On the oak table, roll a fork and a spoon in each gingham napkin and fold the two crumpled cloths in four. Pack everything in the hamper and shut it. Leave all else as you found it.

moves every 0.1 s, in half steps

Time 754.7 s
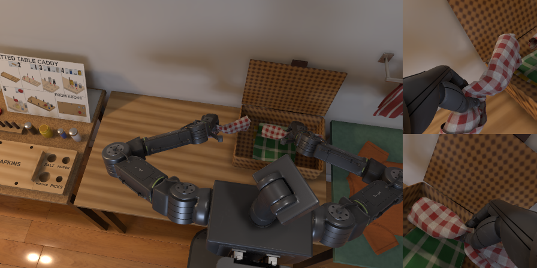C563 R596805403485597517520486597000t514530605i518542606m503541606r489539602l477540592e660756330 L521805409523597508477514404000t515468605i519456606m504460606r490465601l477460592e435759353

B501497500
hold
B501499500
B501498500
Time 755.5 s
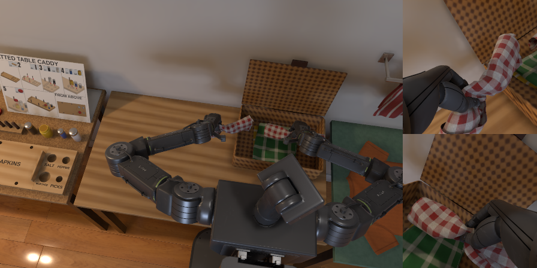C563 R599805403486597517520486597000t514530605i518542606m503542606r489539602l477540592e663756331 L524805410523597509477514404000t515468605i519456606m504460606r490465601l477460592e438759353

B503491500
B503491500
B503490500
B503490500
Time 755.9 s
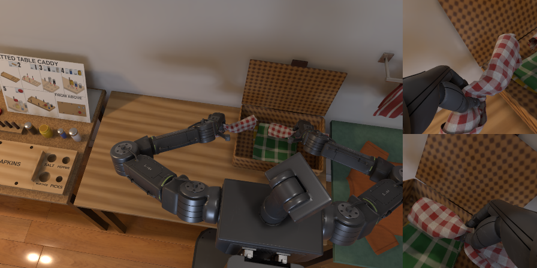C563 R603805404486597517520486597000t514530605i518542606m503541606r489539602l477540592e668756332 L528805411523597508477514404000t515468605i519456606m504460606r490465601l477460592e442759354

B503491499
B502492499
B502494500
B501496501
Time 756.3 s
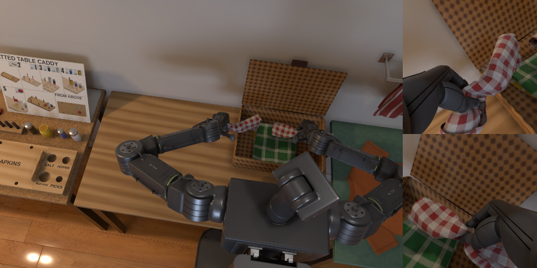C563 R607805405485597517520486597000t514530605i518542606m503541606r489539602l477540592e671756332 L532805411523597508477514404000t515468605i519456606m504460606r490465601l477460592e446759355

B501497500
hold
hold
hold
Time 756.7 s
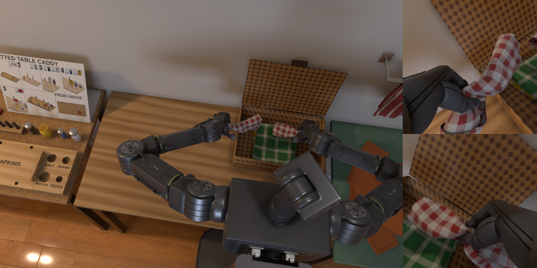C563 R607805405486597517520486597000t514530605i518542606m503542606r489539602l477540592e672756332 L532805411523597508477514404000t515468605i519456606m504460606r490465601l477460592e447758355

hold
hold
R492502498 L498498496500500502500
R482506501500498500500 L494498496
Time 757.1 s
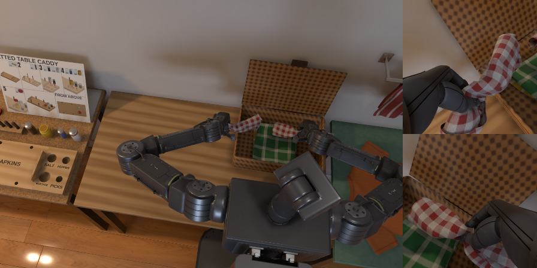C563 R607805405486597517520486597000t514530605i518542606m503542606r489539602l477540592e672756332 L532805411523597508477514404000t515468605i519456606m504460606r490465601l477460592e447758355

R470512501498498500500 L490498494500500504500
R462516504498496500500 L486498495500500506500
R456518504496496500500 L486498495500502508500
R454520504 L486498495500502508500
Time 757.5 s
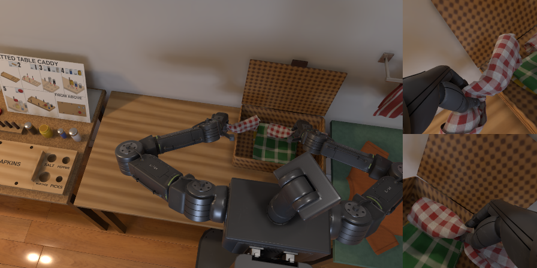C563 R601808406485598515518487598000t514530605i518542606m503541606r489539602l477540592e669759336 L530805411520598508476513404000t515468605i519456606m504460606r490465601l477460592e446758354

R454520504498496500500 L486498495500502508500
R456522504498496500500 L486498493500500508500
R460526504498496502500 L484496493500500508500
R464530506496496502500 L484496493500500508500
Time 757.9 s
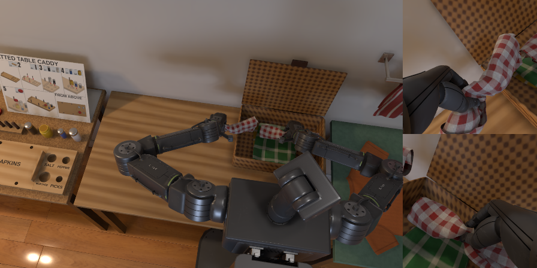C563 R594812407485598514516489598000t514530605i518542606m503541606r489539602l477540592e664762340 L527805410516598509475512404000t515468605i519456606m504460606r490465601l477460592e445757354

R472536505496496502500e475516519 L484498495500500508500
R478540507496496500500e477514517 L486498495500502508500
R486544507496496500500e480514511 L486498495
R490546506e480516509 L486498493500502506500
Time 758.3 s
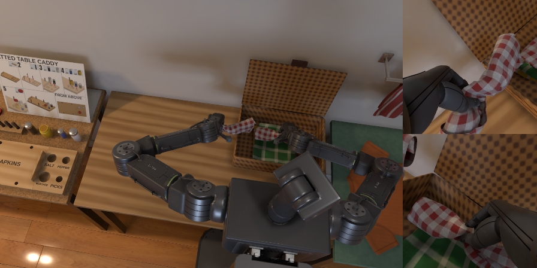C563 R590819408484598511514492599000t514530605i518542606m503541606r489539602l477540592e660765343 L525805410512599509474512404000t515468605i519456606m504460606r490465601l477460592e444756353

R492548506496498500500 L486498493500500508500
R492548506496498500500 L486498493500500508500
R494546510496498500500 L486498495500500508500
R497544514496498500500 L484498495500502508500
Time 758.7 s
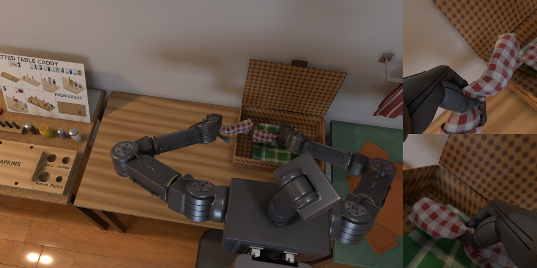C563 R589826410484598508513494599000t514530605i518542606m503541606r489539602l477540592e657768343 L522805409508599509473511404000t515468605i519456606m504460606r490465601l477460592e443755352

R499542520 L486498493
R499540524498498500500 L486498493500502506500
R501538528 L486498493
R501534532498500498500 L484498493502502504500
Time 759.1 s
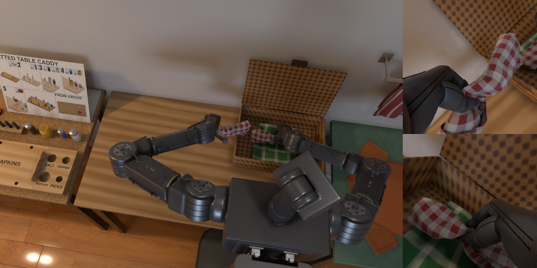C563 R589833414484599506512495599000t514530605i518542606m503541606r489539602l476540592e654770345 L519805408505599509472510405000t515468605i519456606m504460606r490465601l477460592e442754351

R504532536496500498500 L484498493
R504528538496500496500 L486498491502504502500
R506524538496500496500 L486498493
R504520536496500496500 L488498493500502504500
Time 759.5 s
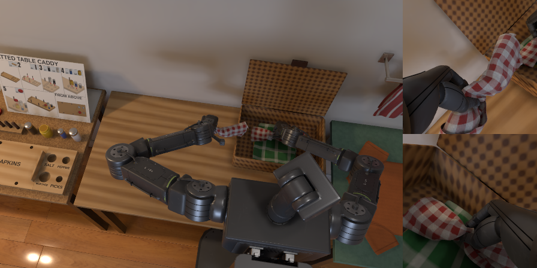C563 R590838420486599504512498599000t514530605i518542606m503541606r489539602l476540592e649772348 L517805407504599510470511405000t515468605i519456606m504460606r490465601l477460592e440752349

R503514530496500496500 L490498494
R503510524496500496500e477494521 L492498494500502502500
Re485494515
R502502506
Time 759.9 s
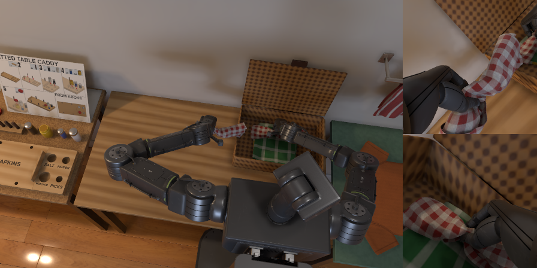C563 R590840424488599501512500599000t514530605i518542606m503541606r489539602l476540592e645771351 L515805407504599510469510405000t515468605i519456606m504460606r490465601l477460592e439751348

hold
hold
hold
hold
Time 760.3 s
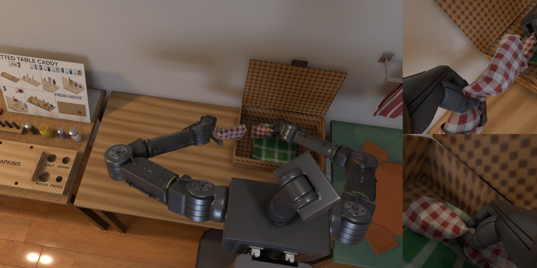C563 R590840424488599501512500599000t514530605i518542606m503541606r489539602l476540592e645771351 L515805407504599510469510405000t515468605i519456606m504460606r490465601l477460592e439751347

hold
hold
hold
hold
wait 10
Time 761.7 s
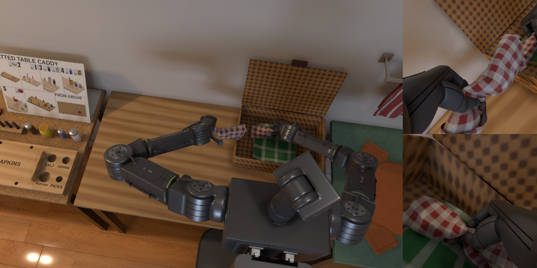C563 R590840424488599501512500599000t514530605i518542606m503541606r489539602l476540592e645771351 L515805407504599510469510405000t515468605i519456606m504460606r490465601l477460592e439751347

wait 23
R500500498500500498500
R500504500
R500506500500500496500
R500506500500500496500
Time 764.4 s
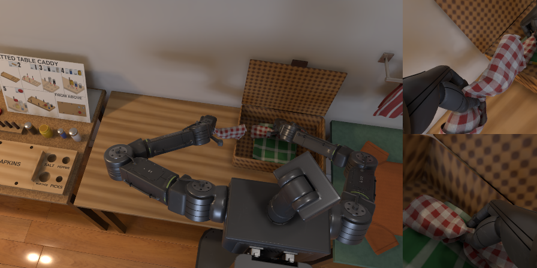C563 R590841424489599501512500599000t514530605i518542606m503541606r489539602l476540592e645771351 L515805407504599510469510405000t515468605i519456606m504460606r490465601l477460592e439751347

R502504500500500496500
R502504500500500496500
hold
hold
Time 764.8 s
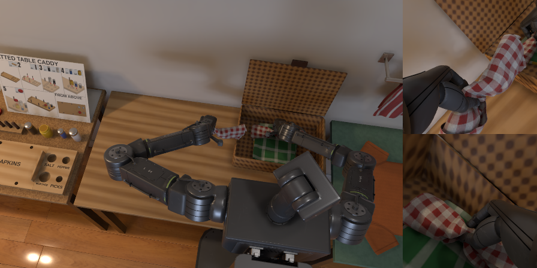C563 R590842425491600501512500599000t514530605i518542606m503541606r489539602l476540592e643772352 L515805407504599510469510405000t515468605i519456606m504460606r490465601l477460592e439751347

hold
hold
Rt503532483i497482490m501491494r500502500l500502500
Rt501515494i499498498m500505499r499510501l498510501
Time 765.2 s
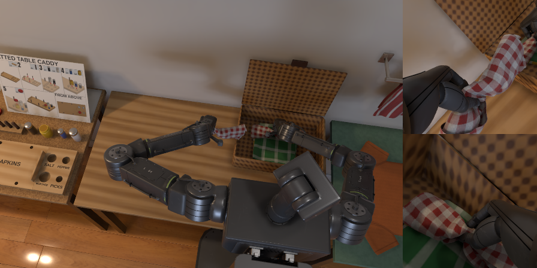C563 R590842425491600501512500599000t514530605i518542606m502541606r489539602l476540592e643772352 L515805407504599510469510405000t515468605i519456606m504460606r490465601l477460592e439751347

Rt499492499i500516500m500520501r499524502l498520501
Rt499483500i500521500m502522500r500521500l501524500
Rt499478501i499521499m502518499l502518499
Rt499485500i499512499r501507498
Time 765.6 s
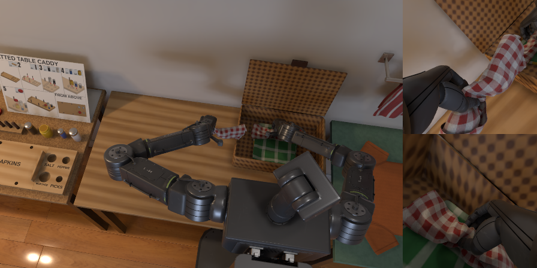C563 R590842425491600501512500599031t513518604i518561606m503562606r489561603l476564593e643772352 L515805407504599510469510405000t515468605i519456606m504460606r490465601l477460592e439751347

Rt500495500i499504500r501505499l501504499
Rm500501500
R500500498
hold
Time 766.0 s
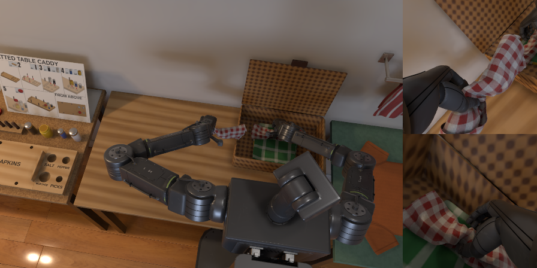C563 R590842425491600501512500599040t513513604i517566606m504565605r490565602l477568592e643772352 L515805407504599510469510405000t515468605i519456606m504460606r490465601l477460592e439751347

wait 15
R502498498
hold
hold
R502488498
R502476496500500498500
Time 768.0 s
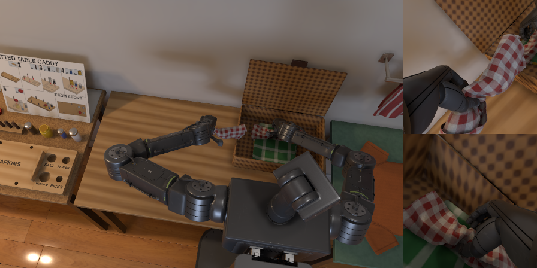C563 R590841425491600501512500599040t513513604i517565606m504565605r490566602l477568592e643772352 L515805407504599510469510405000t515468605i519456606m504460606r490465601l477460592e439751347

R502462498
R502454496500500496500
R504448498500500496500
R504446496500500494500e512470509
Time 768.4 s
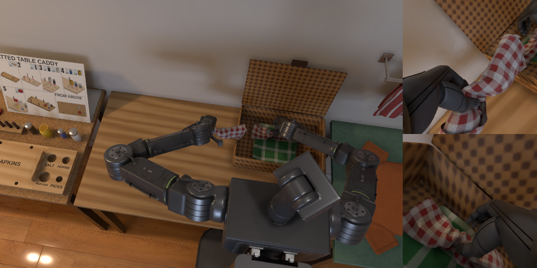C563 R590834425493600501512500599040t513513604i517565606m504565605r490566602l477568592e645769352 L515805407504599510469510405000t515468605i519456606m504460606r490465601l477460592e439751347

R508444494
R512446491502498496500
R518448489504498496500
R521450487506498494500
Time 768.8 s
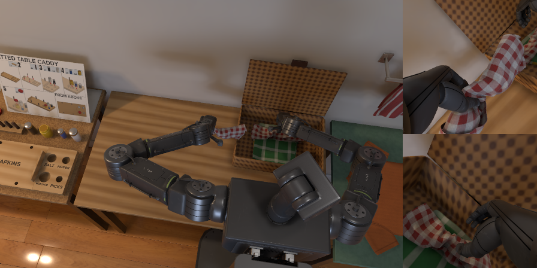C563 R592826424496600502511498599040t513513604i517565606m504565605r490566602l477568592e649764353 L515805407504599510469510405000t515468605i519456606m504460606r490465601l477460592e439751347

R525452485506498494500
R525452485506496494500
R523456485506496496500
R521458487506498496500
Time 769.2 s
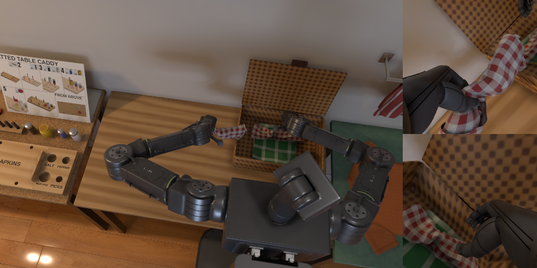C563 R596819422499600505509495599040t513513604i517565606m504565605r490566602l477568592e654761351 L515805407504599510469510405000t515468605i519456606m504460606r490465601l477460592e439751347

R517466487504498496500
R516472489
hold
R506490496
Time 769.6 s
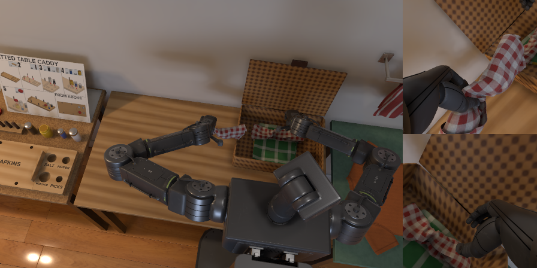C563 R598815420501600507509493599040t513513604i517565606m504565605r490566602l477568592e657759349 L515805407504599510469510405000t515468605i519456606m504460606r490465601l477460592e439751347

Re502494502
hold
hold
hold
hold
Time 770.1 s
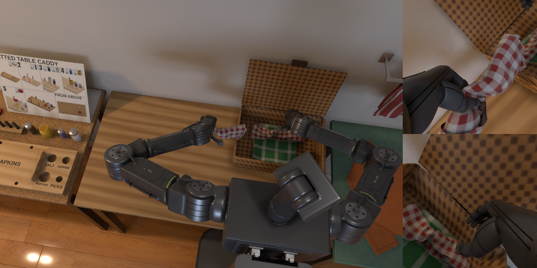C563 R598814420501600507509493599040t513513604i517565606m504565605r490566602l477568592e657758349 L515805407504599510469510405000t515468605i519456606m504460606r490465601l477460592e439751347

R520492491504498500500
R539484484508498500500
R563476475514496499500
R583468468516494499500e567476435
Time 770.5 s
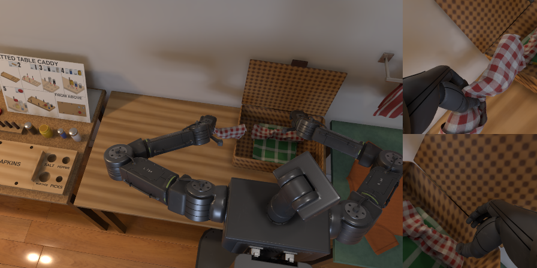C563 R605812418501599511507489599040t513513604i517565606m504565605r490566602l477568592e661757346 L515805407504599510469510405000t515468605i519456606m504460606r490465601l477460592e439751347

R592466464518494499500e573472423
R596462464518494499500e572464417
R596464464520494501500
R596462464520494501500
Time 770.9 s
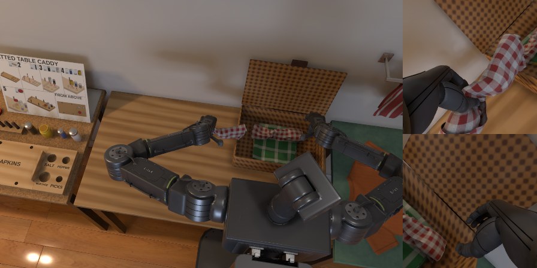C563 R620806413500598522504478598040t513513604i517565606m504565605r490566602l477568592e673752333 L516805407504599510469510405000t515468605i519456606m504460606r490465601l477460592e439751347

R598464464520494499500
R598462464518494499500
R598464464518494499500
R596464464518494499500
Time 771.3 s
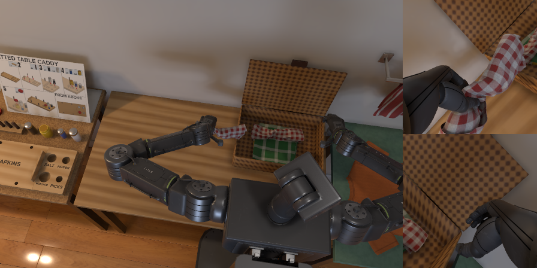C563 R635801408500595532500468595040t513513604i517565606m504565605r490566602l477568592e681747317 L516805407504599510469510405000t515468605i519456606m504460606r490465601l477460592e439751347

R591466466518494499500
R583468468516494499500
R569474473514494499500
R555478480512496499500
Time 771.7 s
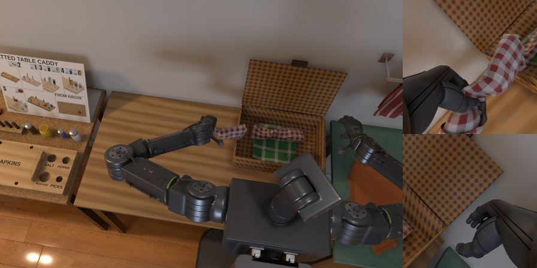C563 R648796404499592540497460592040t513513604i517565606m504565605r490566602l477568592e684742303 L516805407503599510469510405000t515468605i519456606m504460606r490465601l477460592e439751348

R535486486
hold
hold
hold
hold
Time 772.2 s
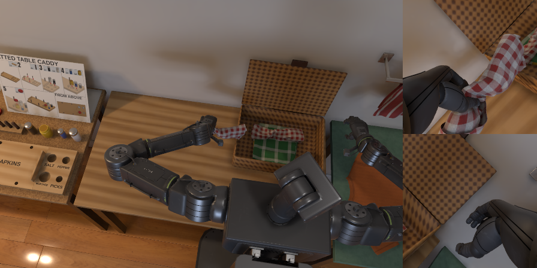C563 R652794403499591542497458591040t513513604i517565606m504565605r490566602l477568592e685740299 L516805407503599510469510405000t515468605i519456606m504460606r490465601l477460592e439751348

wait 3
R498498498
hold
hold
L510498498
L520498497
L534498496500502500500
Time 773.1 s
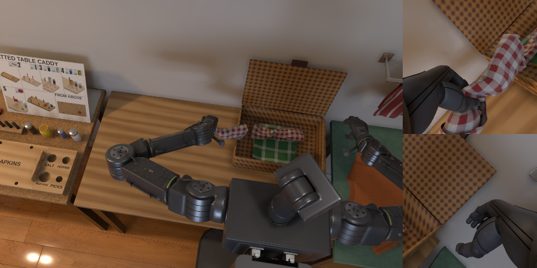C563 R651794403499591542497458591040t513513604i517565606m504565605r490566602l477568592e685740299 L517805407503599510469510405000t515468605i519456606m504460606r490465601l477460592e440752348

L544498496
L552498496502504500500
L554498496
L554498496502504500500
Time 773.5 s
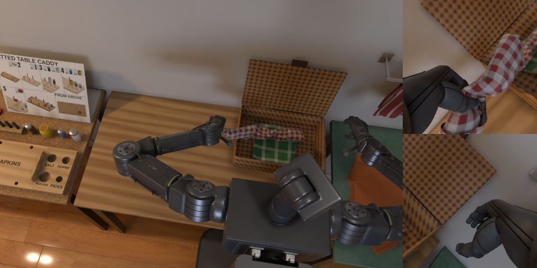C563 R652794403499591542497458591040t513513604i517565606m504565605r490566602l477568592e685740299 L525805406504599510468511406000t515468605i519456606m504460606r490465601l477460592e444756353

L552498496
L552498496500504500500e538518536
L552498496
L554498496500504500500
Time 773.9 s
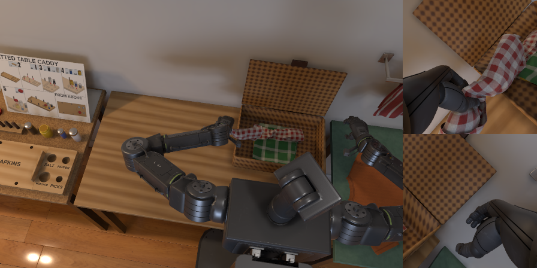C563 R652794403499591542497458591040t513513604i517565606m504565605r490566602l477568592e685740299 L534805406504599510466511407000t515468605i519456606m504460606r490465601l477460592e450759358

L554498496
L554498496502504500500
L554498496
L552498496502504500500
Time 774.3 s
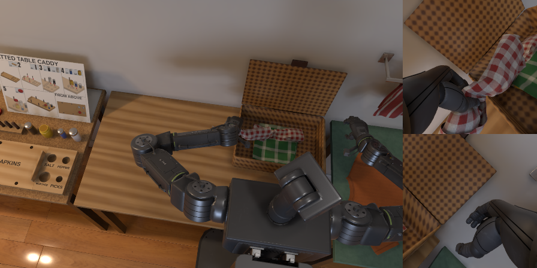C563 R652794403499591542497458591040t513513604i517565606m504565605r490566602l477568592e685740299 L543805406504599511464511407000t515468605i519456606m504460606r490465601l477460592e457763363

L552498496
L552498496500504498500
L554498496
L552498496500504498500e547510526
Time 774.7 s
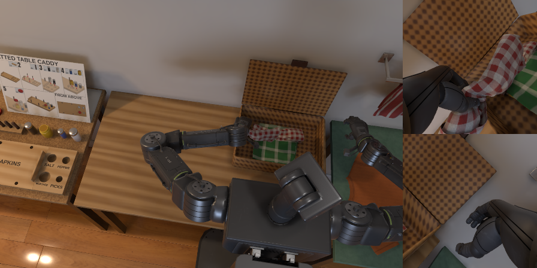C563 R652794403499591542497458591040t513513604i517565606m504565605r490566602l477568592e685740299 L551805405504599510462511408000t515468605i519456606m504460606r490465601l477460592e464766367

L552498496e547508526
L552498496502504500500
L552498496
L552500496502504500500e549500526
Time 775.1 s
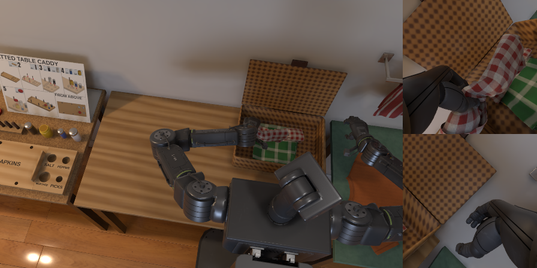C563 R652794403499591542497458591040t513513604i517565606m504565605r490566602l477568592e685740299 L560805405505599511461512409000t515468605i519456606m504460606r490465601l477460592e472768371

L552504496e549490528
L552508498e549488528
L550510498e549488526
L550512498e549486526
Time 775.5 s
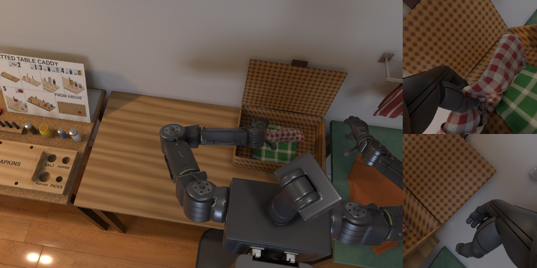C563 R652795403499591542497458591040t513513604i517565606m504565605r490566602l477568592e685740299 L569806405505599511460512409000t515468605i519456606m504460606r490465601l477460592e480766375

L548516498e549492522
L548518498e549500516
L546520498
L544522498
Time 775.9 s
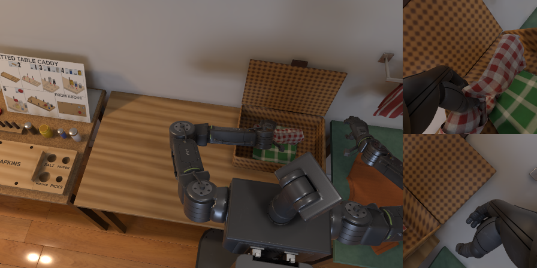C563 R652794403499591542497458591040t513513604i517565606m504565605r490566602l477568592e685740299 L577810405505599511460512409000t515468605i519456606m504460606r490465601l477460592e487766378

L542526500
L536534500
L528540499498500500500
L518546499496500500500
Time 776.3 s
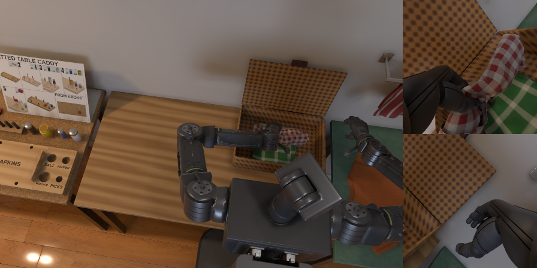C563 R652794403499591542497458591040t513513604i517565606m504565605r490566602l477568592e685740299 L583815405504599511460511409000t515468605i519456606m504460606r490465601l477460592e494769378

L510548500494500502500
L504550500
L500552498496500502500e512514491
L500550496496500502500
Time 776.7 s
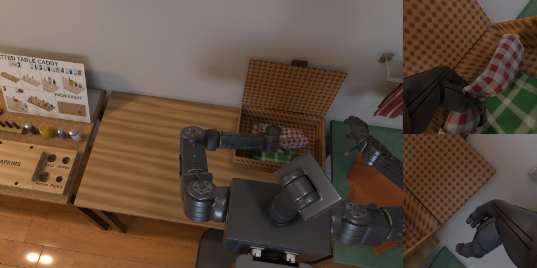C563 R652794403499591542497458591040t513513604i517565606m504565605r490566602l477568592e685740299 L584824405503600508460508409000t515468605i519456606m504460606r490465601l477460592e496772376

L498550492494500502500
L497550488
L495550484496500502500
L495548480496502502500
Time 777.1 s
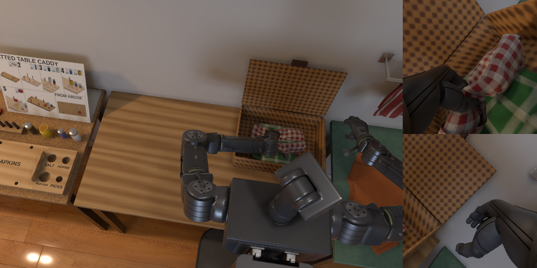C563 R652795403499591542497458591040t513513604i517565606m504565605r490566602l477568592e685740299 L584832403502600505460505409000t515468605i519456606m504460606r490465601l477460592e498775375

L495548478494500502500
L495542476494500502500
L497538476494500502500
L497530478494500502500
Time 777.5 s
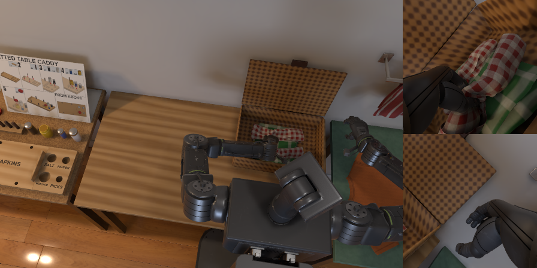C563 R652794403499591542497458591040t513513604i517565606m504565605r490566602l477568592e685740299 L583839400500600502459502409000t515468605i519456606m504460606r490465601l477460592e499778372

L497524482
L495514488
hold
hold
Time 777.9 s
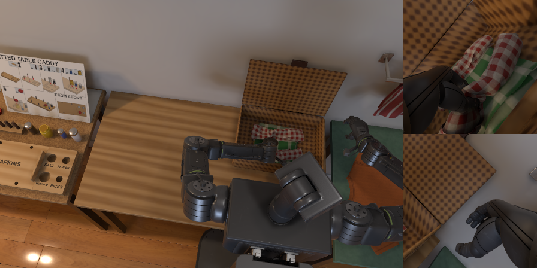C563 R652794403499591542497458591040t513513604i517565606m504565605r490566602l477568592e685740299 L583842398500600500459500409000t515468605i519456606m504460606r490465601l477460592e499780371

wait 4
L496498498
Le500494506
hold
hold
hold
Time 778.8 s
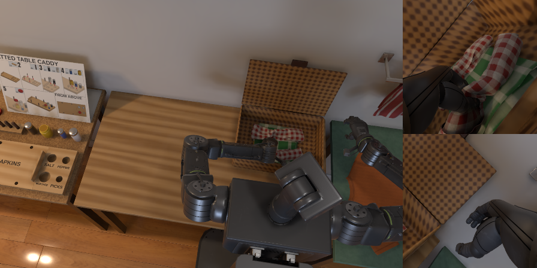C563 R652794403499591542497458591040t513513604i517565606m504565605r490566602l477568592e685740299 L583842398500600500460500409000t515468605i519456606m504460606r490465601l477460592e499779372

hold
L498500498
L498502498
L498504498
L498504498
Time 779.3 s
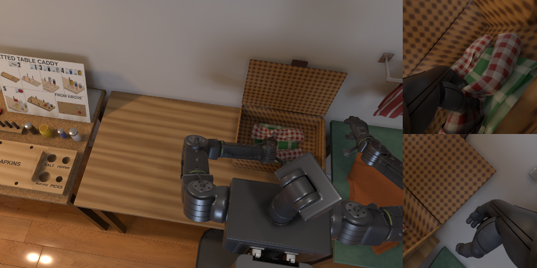C563 R652794403499591542497458591040t513513604i517565606m504565605r490566602l477568592e685740299 L582842398500600500459500409000t515468605i519456606m504460606r490465601l477460592e499780372

L498504498
L498504498
L498504496
hold
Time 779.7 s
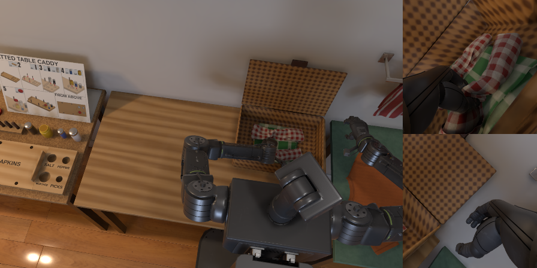C563 R652794403499591542497458591040t513513604i517565606m504565605r490566602l477568592e685740299 L582843398500600500459500409000t515468605i519456606m504460606r490465601l477460592e499780371

hold
hold
hold
L498500498t503465480i497523489r500500499
Lt501478489i498511495m500501497r499492502l497493501
